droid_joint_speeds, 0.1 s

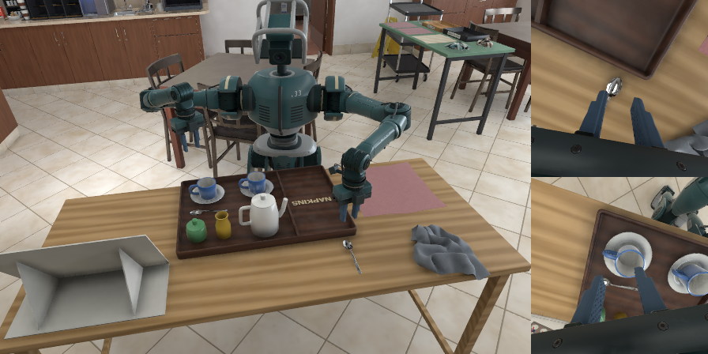R joints 98 78 -71 126 -73 110 6, 321 -320 226, 1 0 -100, -71 70 0, 39. L joints 99 39 -101 75 -81 86 -117, 555 248 117, -1 -1 -100, -46 89 0, 31. Torso joints 354. Base. Camera 1449 109 863, -82 -11 -56, -11 99 -4

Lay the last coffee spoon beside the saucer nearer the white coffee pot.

[0.00, 0.00, 0.00, 0.00, 0.00, 0.00, 0.00, 0.65, -0.21, -0.30, 0.03, -0.75, 0.00, -0.05, -0.80, 0.72, 0.000, 0.000, 0.000, 0.00]
